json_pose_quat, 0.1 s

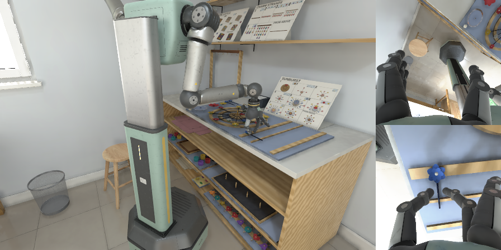R 253 -453 852, 9 -5 -100, 87 -48 10, 17, tips 0 -18 145, 23 98 133, 0 16 147, -23 100 131. L 410 331 1315, 0 0 -100, 0 -100 0, 126, tips 0 76 145, 23 -74 147, 0 -74 147, -23 -74 147. Base. Camera -786 -691 1308, 78 50 -38, 54 -84 -2
{"right": {"position": [0.253, -0.453, 0.852], "rotation": [0.043, 0.859, 0.509, 0.024], "gripper": 0.017, "thumb": [0.000, -0.018, 0.145], "index": [0.023, 0.098, 0.133], "middle": [0.000, 0.016, 0.147], "ring": [-0.023, 0.100, 0.131]}, "left": {"position": [0.410, 0.331, 1.315], "rotation": [0.000, 1.000, 0.000, -0.001], "gripper": 0.126, "thumb": [0.000, 0.076, 0.145], "index": [0.023, -0.074, 0.147], "middle": [0.000, -0.074, 0.147], "ring": [-0.023, -0.074, 0.147]}, "base": [0.000, 0.000, 0.000]}

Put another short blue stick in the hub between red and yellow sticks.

{"right": {"position": [0.254, -0.453, 0.852], "rotation": [0.042, 0.859, 0.510, 0.024], "index": [0.023, 0.101, 0.130], "ring": [-0.023, 0.104, 0.128]}, "left": {"position": [0.410, 0.330, 1.315], "rotation": [-0.001, 1.000, 0.000, -0.001]}}
